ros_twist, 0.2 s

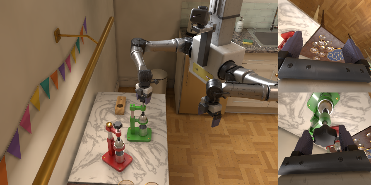R 514 -24 1098, 3 -2 -100, -39 92 -3, 61. L 376 410 1228, 0 0 -100, 0 100 0, 94. Base. Camera 1107 1126 2057, -36 -74 -57, -90 44 0

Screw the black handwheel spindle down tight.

right_twist: {linear: {x: 0.000, y: 0.000, z: 0.000}, angular: {x: -0.06, y: 0.03, z: 2.11}}
right_gripper: {position: 0.061}
left_twist: {linear: {x: 0.000, y: 0.000, z: 0.000}, angular: {x: 0.00, y: 0.00, z: 0.00}}
left_gripper: {position: 0.094}
cmd_vel: {linear: {x: 0.000, y: 0.000}, angular: {z: 0.00}}
